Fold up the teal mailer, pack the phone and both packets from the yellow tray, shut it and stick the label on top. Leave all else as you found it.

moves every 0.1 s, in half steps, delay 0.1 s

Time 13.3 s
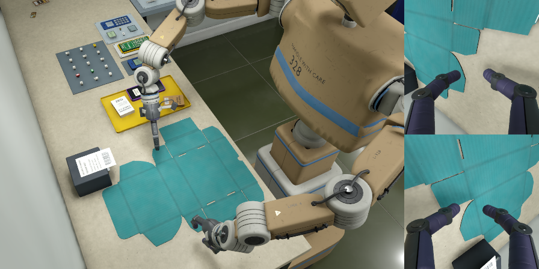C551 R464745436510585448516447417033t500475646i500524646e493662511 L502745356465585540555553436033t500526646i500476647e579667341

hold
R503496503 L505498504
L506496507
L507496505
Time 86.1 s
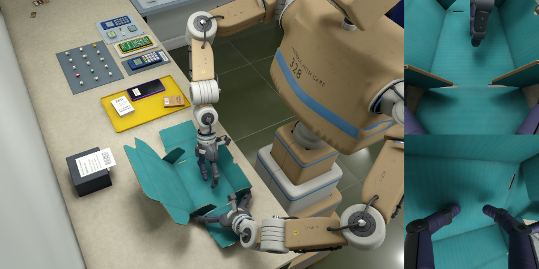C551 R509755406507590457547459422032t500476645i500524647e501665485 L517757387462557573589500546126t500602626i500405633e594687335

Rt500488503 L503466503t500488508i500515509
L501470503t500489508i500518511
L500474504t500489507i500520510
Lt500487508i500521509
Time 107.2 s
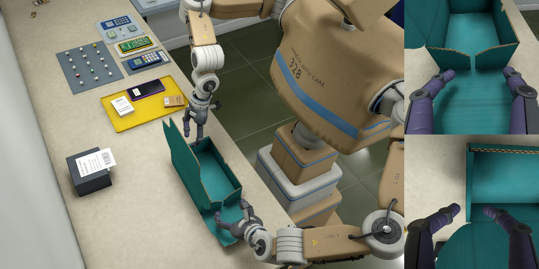C551 R493736434481597483547493412033t500475647i500524647e497651496 L523750376463557573589500545067t500555653i500471648e601682329

R505498498499498497500 L504494500t500510496
R521494472493496489500 L521480484t500503494
R539492442486496480500 L539468466498500499500t500494494
R544500429481494476500 L544468451t500487497
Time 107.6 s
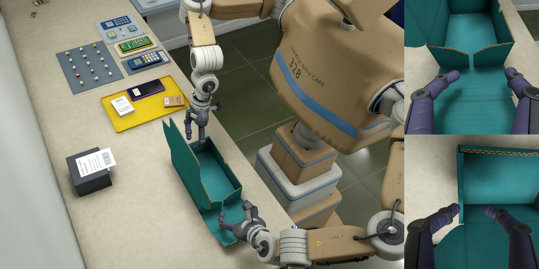C551 R497735428489597478548485413033t500475647i500524647e497652494 L527746372463558573589500546063t500555647i500475646e606679327

R541516430481494478500e506530479 L541476443496500499500t500486499
R529548453483496483500 L537482441t500487500
R517572477486498491500 L535484441497500497500t500489500
R507576492489498496500 L537488441497500497500t500488500
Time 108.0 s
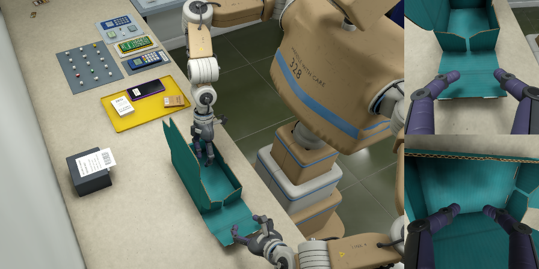C551 R504745416503594467547470417033t500475647i500524647e498662491 L535743359463560571589500546046t500538646i500475646e612674323

R503568497493498497500 L535494443496500499500t500488500
R502552501496500499500 L526522461496500499500t500498499i500504499
R504538501 L513544482t500495498i500511497e482512508
R501520503 L506536496t500496499i500503499
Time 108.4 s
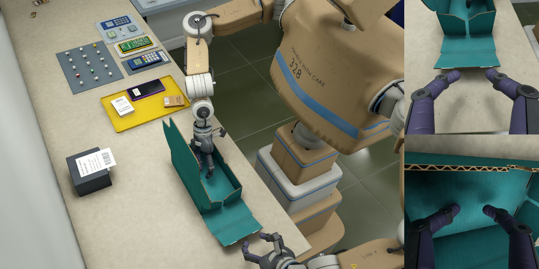C551 R504755415504593464548467419031t500477646i500524647e499669491 L540746350463561570589500546036t500530646i500477646e614673323

Rt500497501 Lt500491498i500507498
Rt500494502 Lt500498501i500494502
Rt500493503
Rt500492503
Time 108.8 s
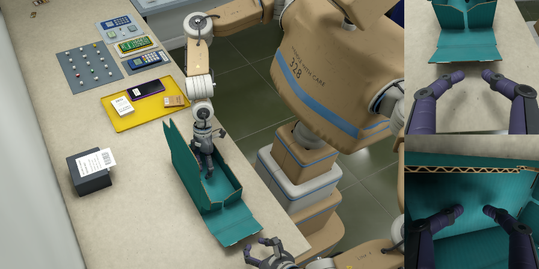C551 R504756415503593464548467418028t500480644i500524647e499670491 L541749349464561570589500546027t500524645i500480645e612674324

Rt500491503
Rt500490504
Rt500489504 L499496502
Rt500489504
Rt500488504
Rt500488504
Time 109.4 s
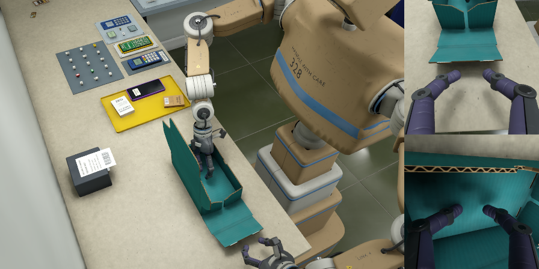C551 R504756415503593464548467418030t500478645i500524647e499670491 L540749349464561570589500546032t500525646i500476647e611674324

Rt500487504
Rt500486504 L497514507
L494542515
Rt500486504 L487550529502500501500
Rt500485504 L479530545504500501500
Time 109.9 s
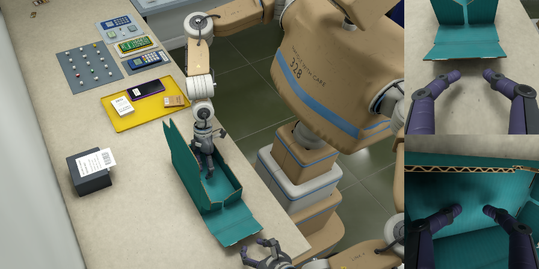C551 R504756415503593464548467418030t500478645i500524647e499670491 L539756352464561571589500546032t500525646i500476647e608679326

L472508556505500504500
Rt500484504 L472500558505500504500
L475482548502502505500
Rt500484504 L483450539496506509500
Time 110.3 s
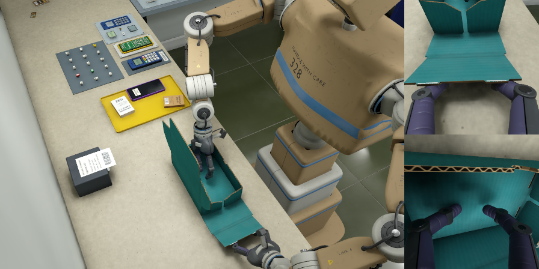C551 R504756415503593464548467419031t500477645i500524647e499670491 L533757363463557573589501545032t500525646i500476647e606683327

Rt500483504 L487436527490516526500
L490452520486532553500
L486468520482540570500e503496497
L481478523479542578500e497500501
